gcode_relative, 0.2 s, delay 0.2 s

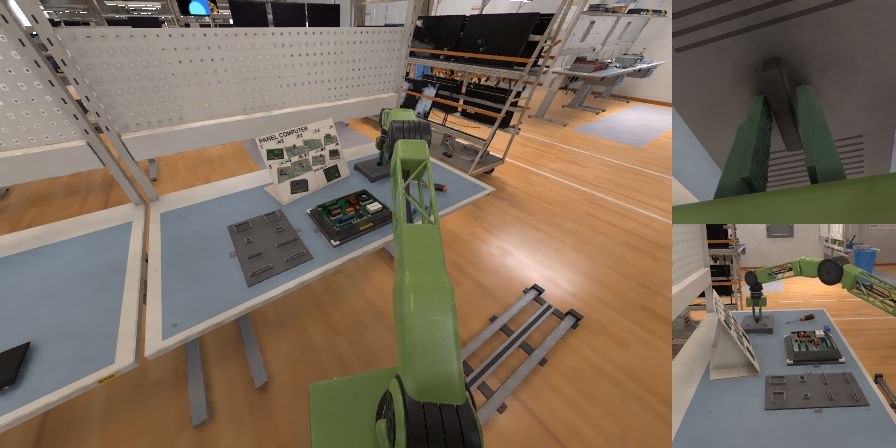R 1120 -261 36, 0 1 -100, -95 -33 0, 22. Base. Camera 23 181 618, 74 -12 -66, -16 -99 0

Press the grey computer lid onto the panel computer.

G91 G1 X0.0 Y0.0 Z0.0 A0.0 B0.0 C0.0 S0.0
